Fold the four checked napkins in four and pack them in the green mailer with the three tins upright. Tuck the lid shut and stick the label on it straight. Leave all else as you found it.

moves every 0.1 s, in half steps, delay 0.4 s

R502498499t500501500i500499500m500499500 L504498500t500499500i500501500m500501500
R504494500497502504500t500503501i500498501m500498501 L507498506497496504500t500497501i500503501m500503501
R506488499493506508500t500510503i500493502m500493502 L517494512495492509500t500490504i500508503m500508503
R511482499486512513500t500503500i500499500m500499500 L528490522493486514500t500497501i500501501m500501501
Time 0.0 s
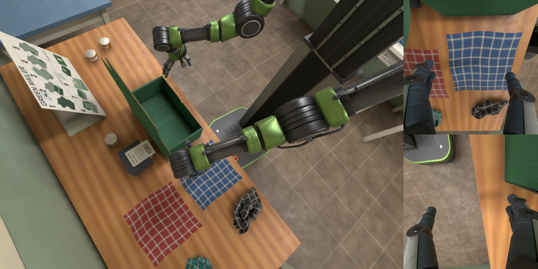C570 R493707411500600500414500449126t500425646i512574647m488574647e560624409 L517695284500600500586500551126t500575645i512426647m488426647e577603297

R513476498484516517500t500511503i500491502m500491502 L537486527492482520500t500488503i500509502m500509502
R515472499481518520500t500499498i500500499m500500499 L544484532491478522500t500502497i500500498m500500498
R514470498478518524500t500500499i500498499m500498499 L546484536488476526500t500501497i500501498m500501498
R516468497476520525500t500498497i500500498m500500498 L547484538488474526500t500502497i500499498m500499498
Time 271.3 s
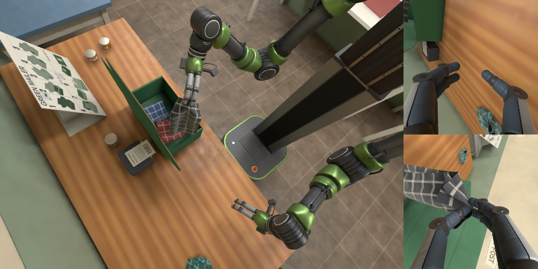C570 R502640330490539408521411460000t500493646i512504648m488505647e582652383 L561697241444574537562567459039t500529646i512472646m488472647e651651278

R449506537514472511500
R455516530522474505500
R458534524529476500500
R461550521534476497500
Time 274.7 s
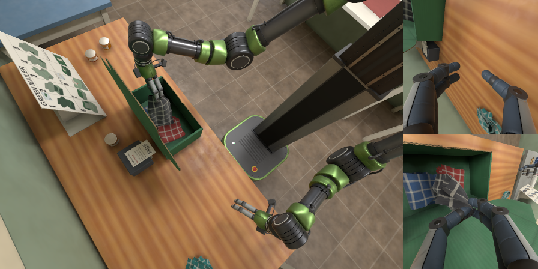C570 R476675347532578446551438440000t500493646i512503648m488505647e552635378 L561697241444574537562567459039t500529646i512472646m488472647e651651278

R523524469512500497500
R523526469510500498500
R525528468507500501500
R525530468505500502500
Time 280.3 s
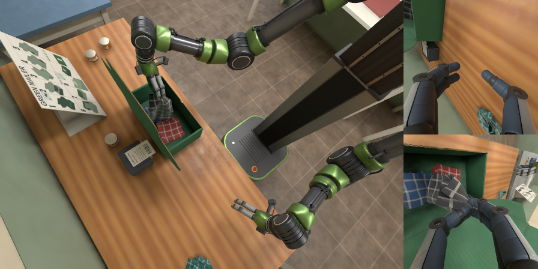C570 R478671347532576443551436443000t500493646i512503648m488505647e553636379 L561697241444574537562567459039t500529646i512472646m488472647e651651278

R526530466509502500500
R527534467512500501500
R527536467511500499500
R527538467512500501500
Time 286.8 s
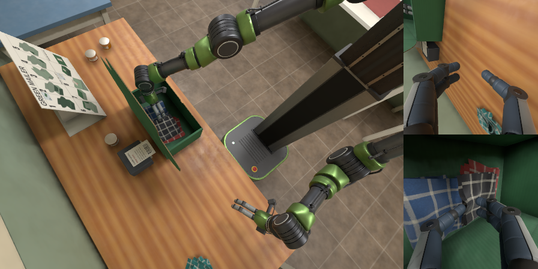C570 R473718347535580451547440435018t500482645i512517647m488517646e534616375 L561697241444574537562567459039t500529646i512472646m488472647e651651278

R504474503506500504500t500496500i500503500m500503500
R507462506510502506500t500497500i500503500m500503500
R509452505511502508500t500496500i500504500m500504500
R510442502511504510500
R508432498513504509500t500497500i500504500m500504500
R510422498516508510500t500498500
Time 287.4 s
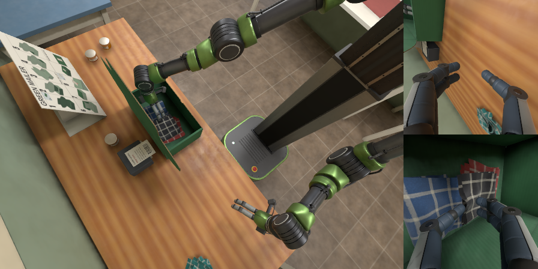C570 R473717348534581453547442434022t500479645i512519647m488519647e542625375 L561697241444574537562567459039t500529646i512472646m488472647e651651278

R510416498517508512500t500497500i500504500m500504500
R511422495516508510500
R511434495512506507500t500498500
R507458497509504505500
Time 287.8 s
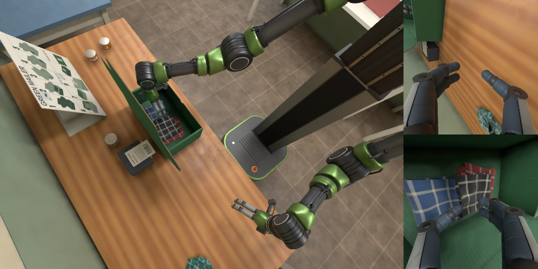C570 R474707348529586458549449429030t500476646i512523647m488523647e552635375 L561697241444574537562567459039t500529646i512472646m488472647e651651278

R504478498504502503500
hold
R503498501
hold
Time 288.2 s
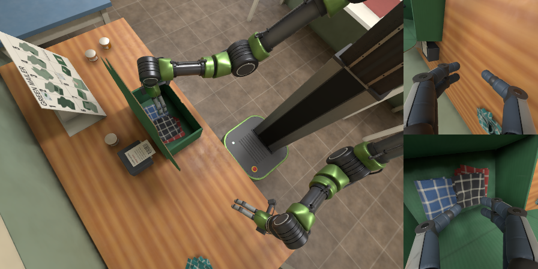C570 R475695348522591465548459423035t500473646i512526647m488526647e556638373 L561697241444574537562567459039t500529646i512472646m488472647e651651278

hold
hold
R501502502502508499500t500499500
R499506503503516501500t500498500i500501500m500501500
R495510504504526500500
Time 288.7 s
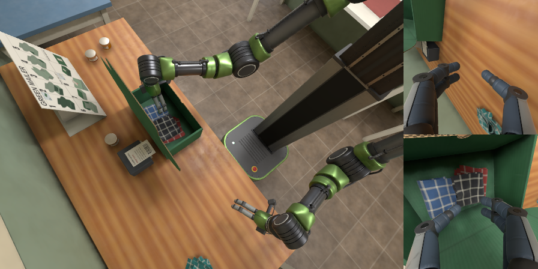C570 R475694348521592466548460422036t500473646i512526647m488526647e557638373 L561697241444574537562567459039t500529646i512472646m488472647e651651278

R495514503504530500500i500502500m500502500
R493516503506534499500t500499500
R494518505507538501500t500499500i500502500m500502500
R492518506507540501500
R492518506507542501500t500498500
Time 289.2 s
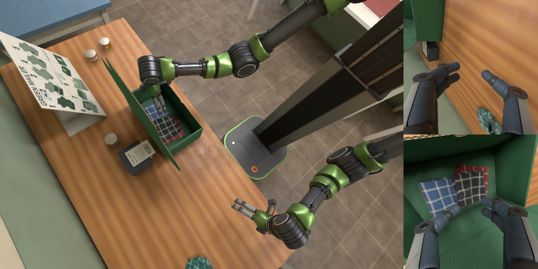C570 R475695348518592465540461417038t500472646i512527647m488527647e556638373 L561697241444574537562567459039t500529646i512472646m488472647e651651278

R492518506509544500500i500501500m500501500
R492520506509546500500i500502500m500501500
R491522504509546500500
R492522506509546500500t500499500m500502500
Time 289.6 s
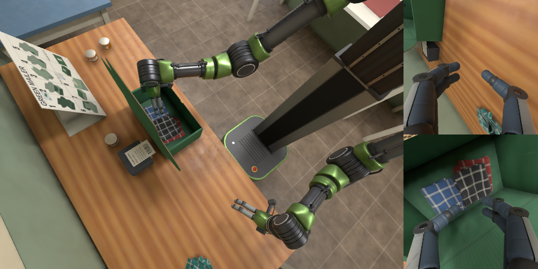C570 R473699349510593466521464409041t500471646i512529647m488529647e555637373 L561697241444574537562567459039t500529646i512472646m488472647e651651278

R491520504507544501500
R492520506507544501500t500498500i500501500m500502500
R494518505507542501500
R494516505507538501500t500498500i500502500m500502500
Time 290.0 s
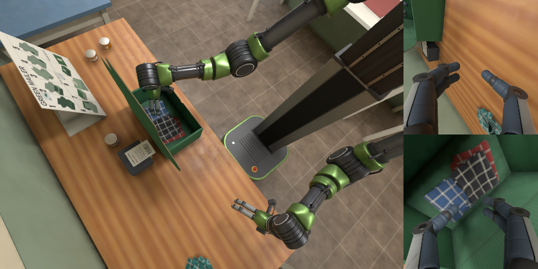C570 R471703350502595469497469405044t500469646i512530647m488529647e553635372 L561697241444574537562567459039t500529646i512472646m488472647e651651278

R495514503507534501500m500501500
R495514503506530499500t500498500i500502500m500502500
R496510502504526500500t500499500m500501500
R496508502503522501500
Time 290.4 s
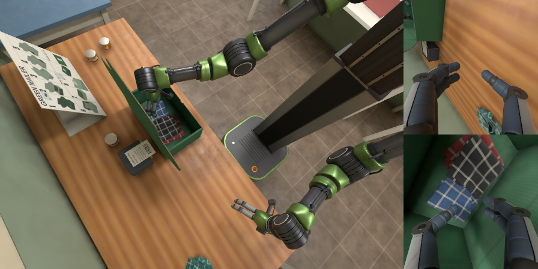C570 R469706351494596473473473408047t500468646i512531647m488531647e550633371 L561697241444574537562567459039t500529646i512472646m488472647e651651278

hold
R501500502
hold
hold
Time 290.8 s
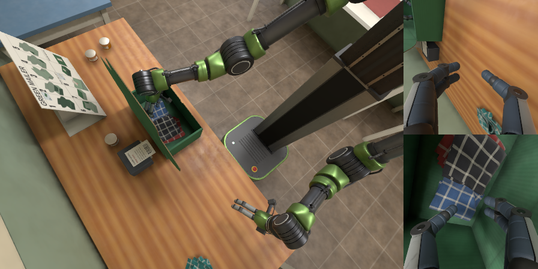C570 R467709351490597478457476413050t500466646i512533647m488533647e547630370 L561697241444574537562567459039t500529646i512472646m488472647e651651278

R508496503498510501500m500501500
R512494503496520502500
R518492505495532503500
R520490506493538503500t500499500i500501500m500501500
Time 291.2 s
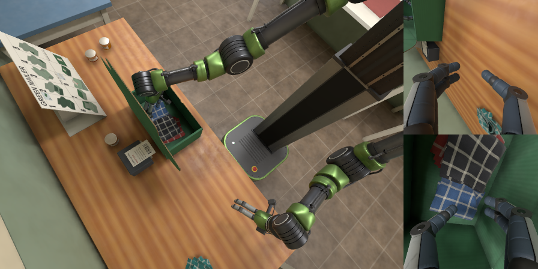C570 R467710351488597479454476415050t500466646i512533647m488533647e547629370 L561697241444574537562567459039t500529646i512472646m488472647e651651278

R523490507493542503500
R523490507491546504500
R522490505491548504500
R520492506490548502500t500499500i500501500m500501500
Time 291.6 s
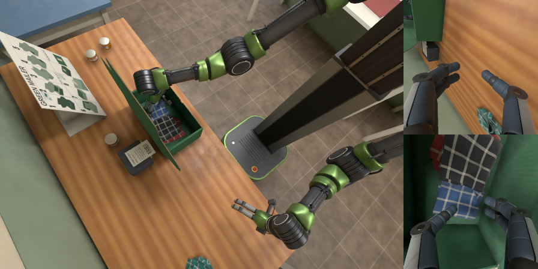C570 R469709352484596479442473423050t500466646i512533647m488533647e550633371 L561697241444574537562567459039t500529646i512472646m488472647e651651278

R516492506491546500500
R512494506492546497500
R509496505493546494500
R508496503492546493500t500499500i500501500
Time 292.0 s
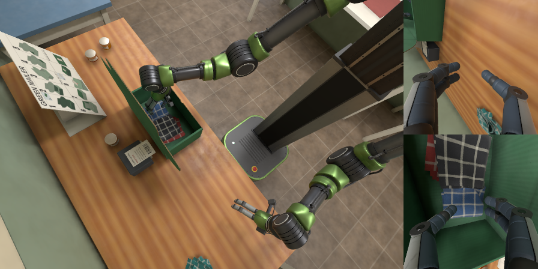C570 R472707353476595479424468443051t500465646i512534647m488534647e556638374 L561697241444574537562567459039t500529646i512472646m488472647e651651278

R508496503494544492500
R505496502494544492500
R505498502493544490500
R505498502493546490500i500501500m500501500
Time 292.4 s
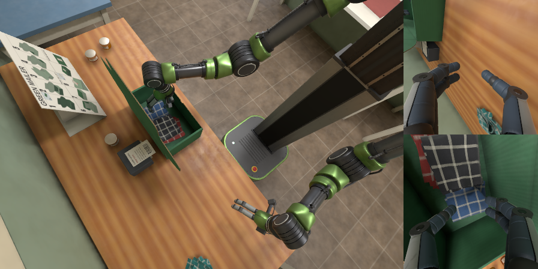C570 R473707354473595482411468466053t500465646i512534647m488534647e557639375 L561697241444574537562567459039t500529646i512472646m488472647e651651278

R505498502491546491500
R505496502491546491500
R505496502493546490500
R505496502493546490500t500499500m500501500
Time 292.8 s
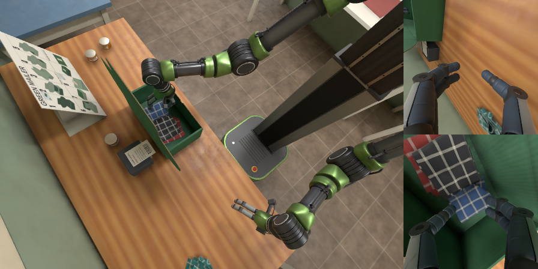C570 R474707354474595486404473491053t500464645i512535647m488534647e556638376 L561697241444574537562567459039t500529646i512472646m488472647e651651278

R505498502493548490500
R505498502493548490500
R505498502493548490500
R503496501492546493500t500499500i500501500
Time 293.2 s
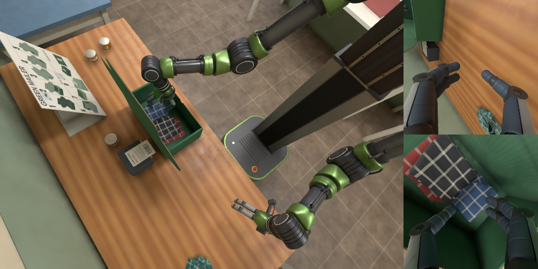C570 R474707354476596489404478518054t500464645i512535647m488535647e556638378 L561697241444574537562567459039t500529646i512472646m488472647e651651278

R504496500492546493500
R503496501492544493500
R503498501495532494500
hold
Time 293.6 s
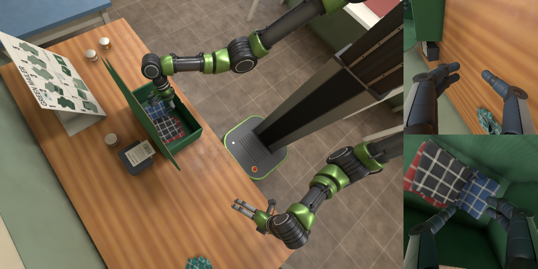C570 R475707355479597491412485545055t500463645i512535647m488536647e557639379 L561697241444574537562567459039t500529646i512472646m488472647e651651278

hold
hold
hold
hold
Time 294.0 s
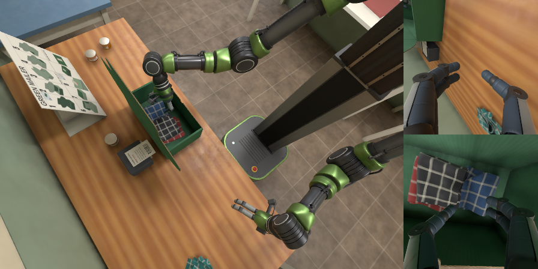C570 R475707355481598492422489562056t500463645i512536647m488536647e557640380 L561697241444574537562567459039t500529646i512472646m488472647e651651278

R504496498499512498500
R502498499496524495500
R502498499495536494500
R502498499495540494500i500501500m500501500
R502500499497542495500
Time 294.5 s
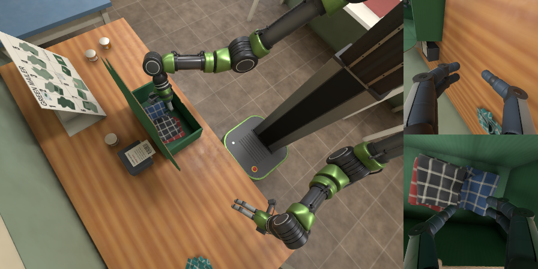C570 R475707355481598492423490563056t500463645i512536647m488536647e558640380 L561697241444574537562567459039t500529646i512472646m488472647e651651278

R499500498497542495500
R496502497497542495500
R496502497497544495500
R495504498497546493500
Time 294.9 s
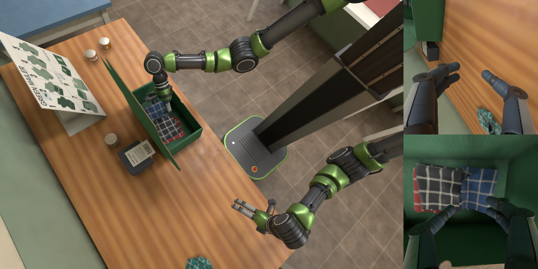C570 R475707355483598494438494578056t500463645i512536647m488536647e559641381 L561697241444574537562567459039t500529646i512472646m488472647e651651278

R494506496497546493500
R492506497497548495500
R493508494497548495500t500499500m500501500
R491508495497548495500
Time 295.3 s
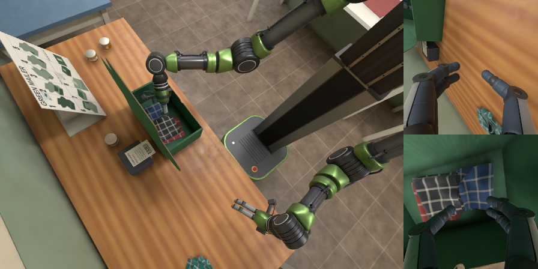C570 R474707354485599497460497591057t500463645i512536647m488536646e561642381 L561697241444574537562567459039t500529646i512472646m488472647e651651278

R491508495497546495500
R489508496497546495500
R491508495497544495500
R488508494497544495500
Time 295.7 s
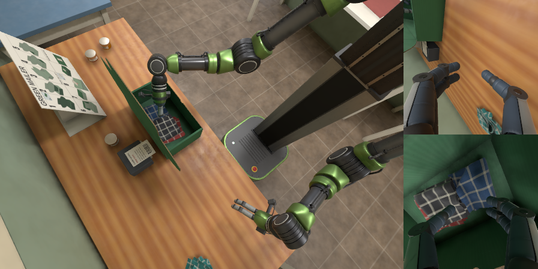C570 R472709354489599499486500599057t500462645i512536647m488537646e562643381 L561697241444574537562567459039t500529646i512472646m488472647e651651278

R490510494497544495500i500501500
R489510496497542495500
R489508496497540495500
R489508496498538496500
